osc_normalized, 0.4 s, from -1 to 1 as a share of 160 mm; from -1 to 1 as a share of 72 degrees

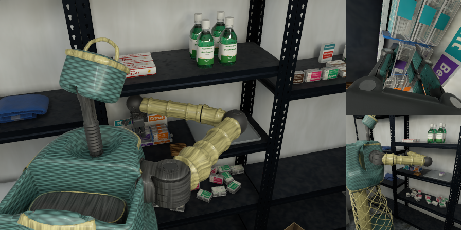R 701 35 66, 32 4 -95, 89 33 31, 32. Base. Camera -702 -350 1046, 85 12 -52, 13 -99 -3

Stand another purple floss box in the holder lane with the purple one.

[0.000, 0.000, 0.000, -0.001, 0.002, 0.000, 0.17, 0.000, 0.000, 0.000]
